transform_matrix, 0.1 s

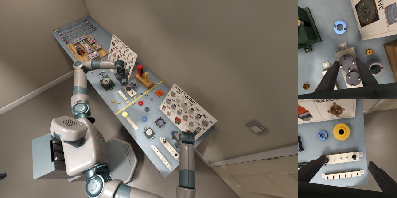R 602 -239 152, 0 0 -100, 0 -100 0, 128. L 454 521 65, -1 0 -100, 100 9 -1, 51. Base. Camera 345 -317 1173, 20 45 -87, 91 -42 -1
right matrix: 1.000 -0.002 -0.003 0.602 -0.002 -1.000 -0.001 -0.239 -0.003 0.001 -1.000 0.152; gripper: 0.128
left matrix: -0.093 0.996 -0.005 0.454 0.996 0.093 -0.002 0.521 -0.001 -0.005 -1.000 0.065; gripper: 0.051
base: 0.000 0.000 0.000

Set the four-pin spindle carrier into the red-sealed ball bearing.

right matrix: 1.000 -0.002 -0.002 0.602 -0.002 -1.000 -0.001 -0.239 -0.002 0.001 -1.000 0.153
left matrix: -0.093 0.996 -0.002 0.454 0.996 0.093 -0.001 0.524 0.000 -0.002 -1.000 0.104; gripper: 0.041
